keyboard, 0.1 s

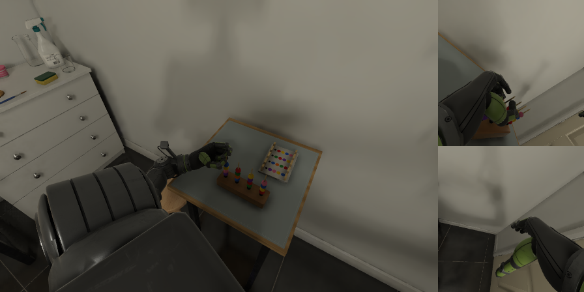R 513 241 -12, 0 100 0, 78 0 62, 96, tips 15 -12 123, 21 106 124, 4 106 125, -13 107 122, -28 104 102. L 34 508 439, 85 -15 -50, -49 8 -87, 8, tips 17 -30 107, 18 -63 108, 7 -43 74, -10 -40 66, -21 -39 59. Base. Head 51 46. Camera 636, 0 72 70, 100 0 0

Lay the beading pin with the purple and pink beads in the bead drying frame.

L> x2 thumb 0 -2 0 index 0 3 0
